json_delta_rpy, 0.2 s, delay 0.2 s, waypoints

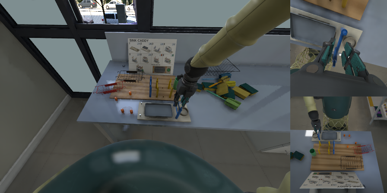R 500 -130 123, 0 1 -100, 11 -99 -1, 30. Camera 126 12 574, 64 11 -76, 16 -99 0

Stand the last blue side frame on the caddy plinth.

{"arm": {"position": {"x": 8.2, "y": 11.5, "z": 40.0}, "rotation": {"roll": -0.5, "pitch": -0.2, "yaw": 0.0}}}
